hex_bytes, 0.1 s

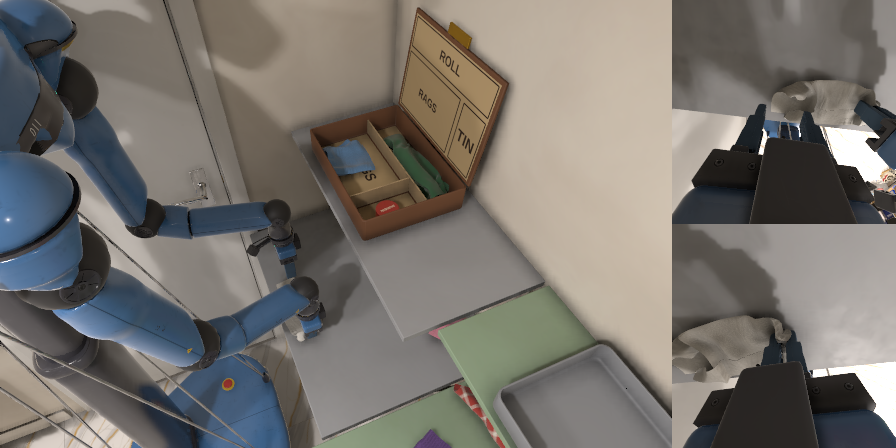R -136 1182 627, -2 100 5, 36 6 -93, 11. L -201 1101 796, 1 100 -4, 35 -4 -93, 50. Base. Camera 1196, -4 75 65, 100 5 0

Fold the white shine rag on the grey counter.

7F9802800800800800F0B80080080080080080077F800800800
